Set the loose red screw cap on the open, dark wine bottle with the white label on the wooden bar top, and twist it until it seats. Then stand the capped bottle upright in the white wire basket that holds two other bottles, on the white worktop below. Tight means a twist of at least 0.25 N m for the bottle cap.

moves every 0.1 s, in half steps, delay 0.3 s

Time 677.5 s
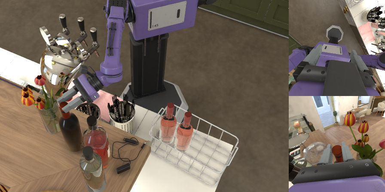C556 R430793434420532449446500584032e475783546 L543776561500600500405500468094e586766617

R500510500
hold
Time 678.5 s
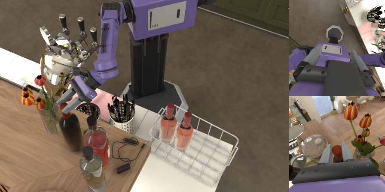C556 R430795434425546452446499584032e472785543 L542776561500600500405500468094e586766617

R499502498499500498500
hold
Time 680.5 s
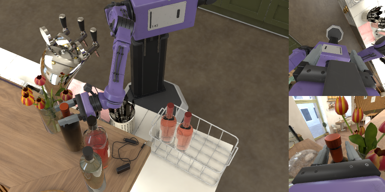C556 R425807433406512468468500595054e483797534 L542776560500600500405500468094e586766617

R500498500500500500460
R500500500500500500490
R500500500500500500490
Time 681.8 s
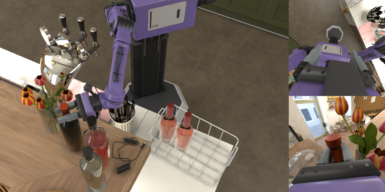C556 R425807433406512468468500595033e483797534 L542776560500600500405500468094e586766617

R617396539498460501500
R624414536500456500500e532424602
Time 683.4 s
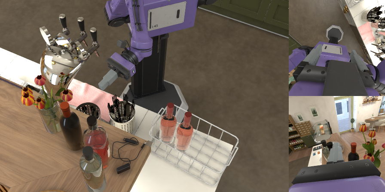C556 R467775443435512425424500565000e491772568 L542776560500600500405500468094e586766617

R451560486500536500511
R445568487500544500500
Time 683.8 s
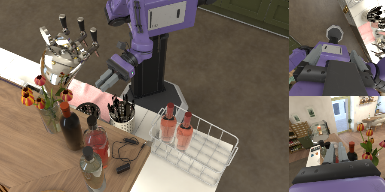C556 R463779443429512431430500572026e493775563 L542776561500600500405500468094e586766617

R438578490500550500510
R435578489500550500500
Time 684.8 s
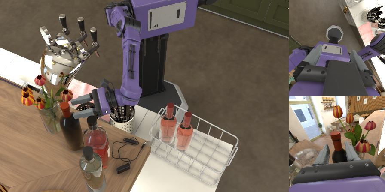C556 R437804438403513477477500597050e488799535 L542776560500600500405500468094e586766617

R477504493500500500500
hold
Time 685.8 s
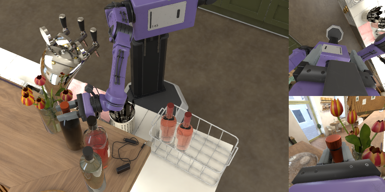C556 R424807435403512478478500598033e481803531 L542776560500600500405500468094e586766617

R511480504500496500500 L500500500500500500460
R523456507500490500500e519466522 L500500500500500500460
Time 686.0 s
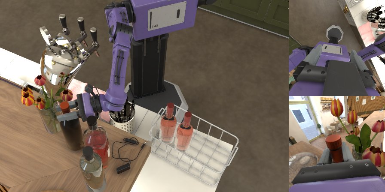C556 R424807435403512478478500598033e481803531 L542776560500600500405500468094e586766617

R549428514500480500500 L501500502500500500470
R576400524497470499500
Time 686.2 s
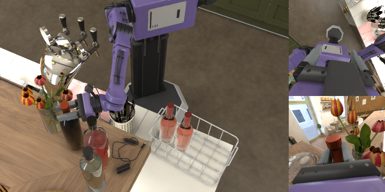C556 R424807435403512478478500598033e481803531 L542776560500600500405500468093e586766617

R601388536497462499500
R620390542497456499500
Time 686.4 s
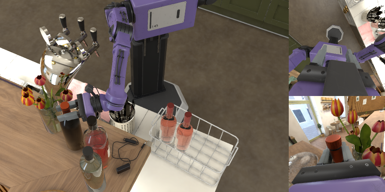C556 R426805435404512476475499597033e483799534 L542776559500600500405500468049e585766617

R628398540500452500500
R631408537498450501500
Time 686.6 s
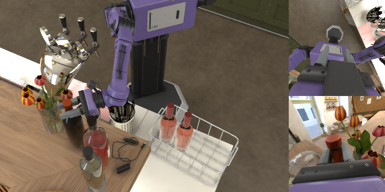C556 R431798436406512468467499595033e487791541 L542776559500600501405500468049e586766617

R631416532500448500500e523436607
R634418533499448498500e515446601
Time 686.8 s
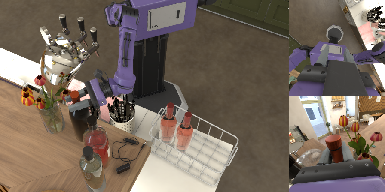C556 R441789439411512456456500590033e490783549 L542776560500600500405500468049e586766617

R636420534500448500500e505454593
R640420537498448501500e494460585
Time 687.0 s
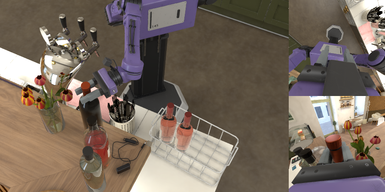C556 R449784441416512447447499585033e491780554 L543776560500600500405500468049e586766617

R642422536498448501500e486468573
R642426532497446499500e481474562
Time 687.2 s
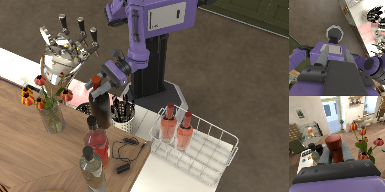C556 R461778443427513433433500574033e493773566 L542776559500600500405500468049e586766617

R641428525497446499500
R643430520498446501500
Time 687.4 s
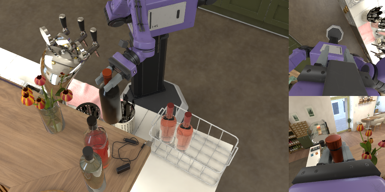C556 R470773445434513426425499567033e493772569 L542776560500600500405500468049e586766617

R647434511498446501500
R650440503498446501500
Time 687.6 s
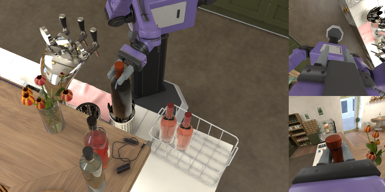C556 R484767448448513415415500552033e491769576 L543776560500600500405500468049e586766617

R649460491497446499500
R641482483497446499500
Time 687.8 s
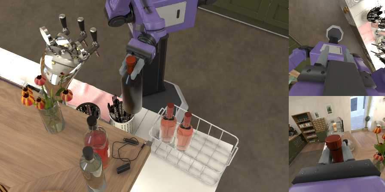C556 R495762449461513409408500539033e489768578 L542776560500600500405500468049e586766617

R624508496500446500500e481500483
R606526518500446500500e472492507
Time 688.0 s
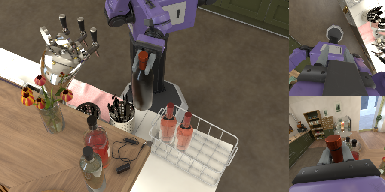C556 R504759449471513405404500529033e488768578 L542776560500600500405500468049e586766617

R589534546503450501500e443486514
R576532566500454500500e403488498 L497498508
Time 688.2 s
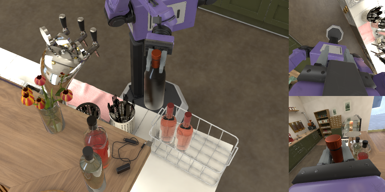C556 R516757448485512402401500515033e487768575 L543776560500600500405500468049e586766617

R575534582502454499500e376496478
R581538594499452498500e369506468
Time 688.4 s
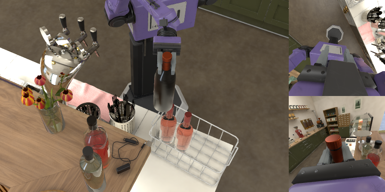C556 R525759447499512401400500501033e485768575 L543776559500600500405500468049e586766617

R585550603501450497500e382516466
R590560608501450497500e397524461
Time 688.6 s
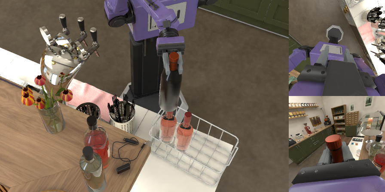C556 R532763451512512402401499488033e480767576 L543776560500600500405500468049e586766617

R589568610502454499500e410534450 L511502495500498500500
R585576612502458499500e423542437 L528506484500496500500
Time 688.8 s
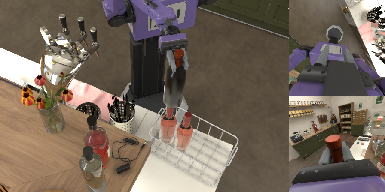C556 R540767460527512405404499473033e466767573 L542776560500600500405500468049e586766617

R579582609502462499500e437550424 L552514464500490500500
R574588604502466499500e451556417 L574522442500486500500
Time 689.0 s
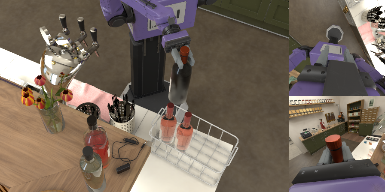C556 R547772468540512409408500460033e459769570 L542776560500600500405500468049e586766617

R568594596502470499500e471554421 L592528423500484500500
R567598592502474499500e492544437 L606532411500482500500
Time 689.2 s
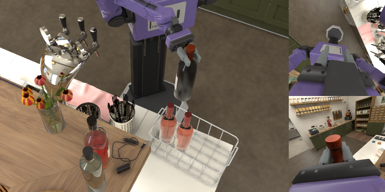C556 R554779477550512414414499450033e453772565 L544776558500600500406500467049e587766615

R563602590502476499500e510530451 L611532407499480498500
R561606590500478500500e525522459 L611532409497478499500
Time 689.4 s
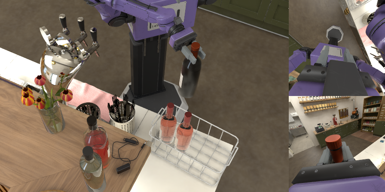C556 R560786485558512419419499442033e450777559 L550778554500600500407500463049e591767613

R558606588500480500500e537518462 L604540408497478499500
R553604583500484500500e545516465 L588552402497478499500
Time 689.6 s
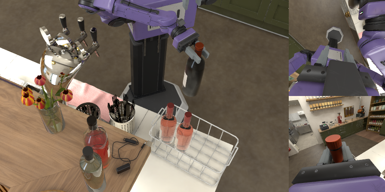C556 R566795491563512423423500436033e450780554 L558781546499600501409500459049e595769608

R546594569503486501500e548512470 L560568403499476498500
R536576556501490502500 L526582406499476498500
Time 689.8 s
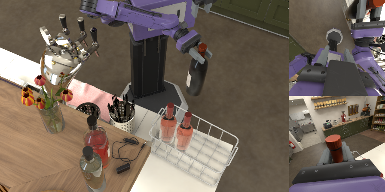C556 R571803498568512427427500432033e453781551 L567784538500600500411500454049e597771604

R523552538501492502500 L496582422499480498500
R509526524 L477572442497484499500
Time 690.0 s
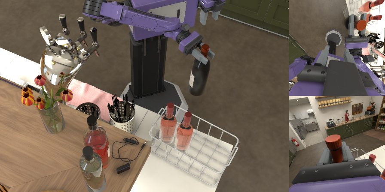C556 R574810503570511430429500429033e455782549 L573786533499600500414500450049e599772601

L472550465497490499500
L479528484
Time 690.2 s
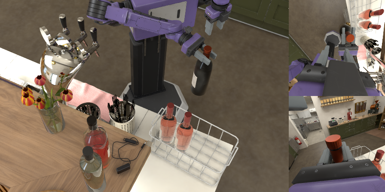C556 R578817508572512432432501427033e459783547 L577793524500600501417500444049e599776596

hold
hold
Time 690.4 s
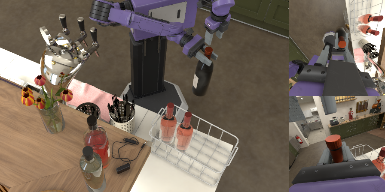C556 R580821510574512433433500426033e461783546 L576799519500600501420500440049e599778592

R502496504
hold
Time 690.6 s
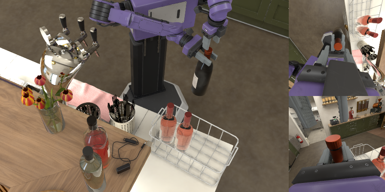C556 R579821510574512434433500426033e461783546 L573803516500600500422500438049e598779590

hold
hold
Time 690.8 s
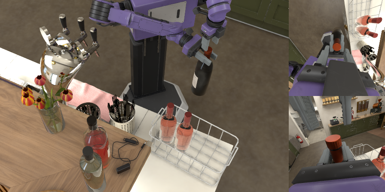C556 R579821511574512434433500426033e461783546 L573803516500600500422500438049e598779590

L496496506
R496492506 L496496506
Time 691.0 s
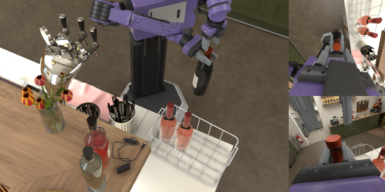C556 R580821511574512434433500426033e461783546 L573803516500600500422500438049e598779590

L496496506
hold
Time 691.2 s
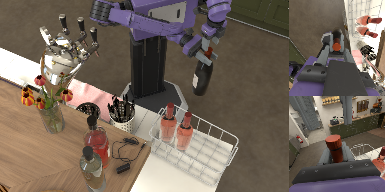C556 R580821511574512434433500426033e461783546 L573803516500600500422500438049e598779590

hold
hold
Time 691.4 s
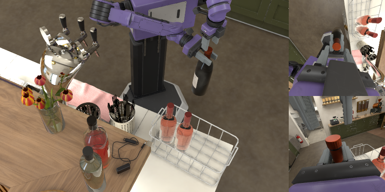C556 R579821511574512434433500426033e461783546 L573803516500600500422500438049e598779591

hold
L500518504
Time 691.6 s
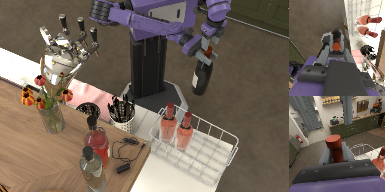C556 R579821511574512434433500426033e461783546 L573803517500600500422500438049e598779591

L498538505
L499552507
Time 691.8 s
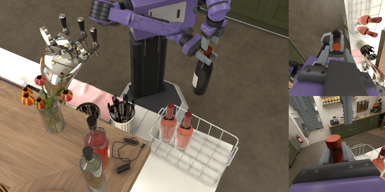C556 R579821511574512434433500426033e461783546 L573803517500600500422500438049e598779591

L498552505e532504507
L500538504
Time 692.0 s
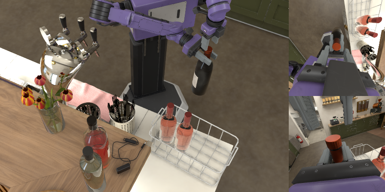C556 R579821511574512434433500426033e461783546 L573803517500600500422500438049e598779591

hold
hold
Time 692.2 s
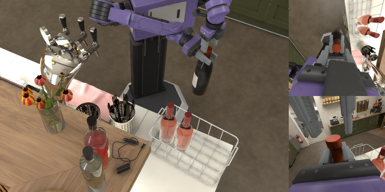C556 R579821511574512434433500426033e461783546 L573808517500600500422500438049e602779592

hold
hold
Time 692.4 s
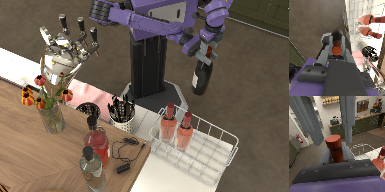C556 R579821511574512434433500426033e461783546 L573812517500600500422500438049e604779592

L497498504500500500460
L499498503500500500460
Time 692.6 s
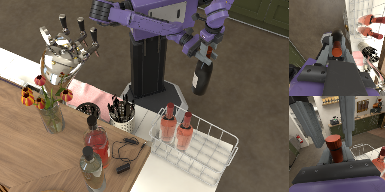C556 R579821511574512433433500426033e461783546 L573812517500600500422500438049e604779592

L499498503500500500468
hold
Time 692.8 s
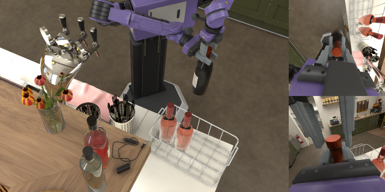C556 R579821511574512433433500426033e461783546 L573812517500600500422500438047e604779592

L499498503500502500500
L499500503500514500500
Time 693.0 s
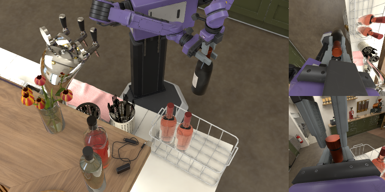C556 R579821511574512434433500426033e461783546 L573812517500600500422500438032e604779592

L499500503500536500500
L499502503500574500500
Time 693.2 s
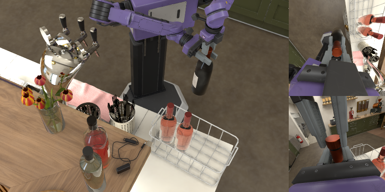C556 R579821511574512434433500426033e461783546 L573812517500600500422500438032e604779592

L499502503500610500500e530526479
L499500503500636500500
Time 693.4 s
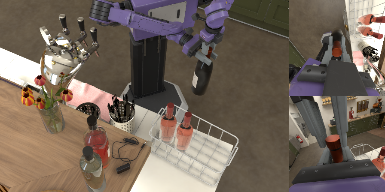C556 R579821511574512433433500426033e461783546 L573812517500600500421500439032e604779592

L499500503500646500500e534542468
L499500503500650500500
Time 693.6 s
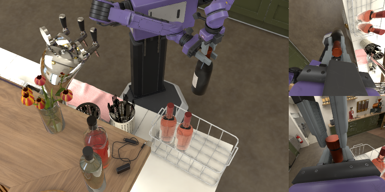C556 R579821511574512433433500426033e461783546 L573812517500600500413500451032e605780591

L497500504500652500500e526546466
L497500504500652500500
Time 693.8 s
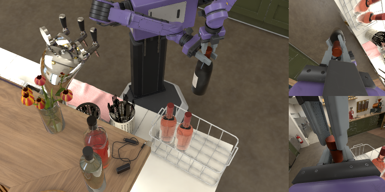C556 R579821511574512433433500426033e461783546 L573812517500600500400500494032e609784589

L497500504500652500500e514528478
L497500504502652499500e504512489
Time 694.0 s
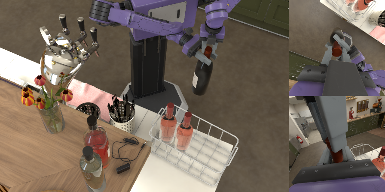C556 R579821511574512433433501426033e460784546 L573813517500600500406500534032e611787586

L497500504502652499500e500502496
L497498504499654498500e499500498
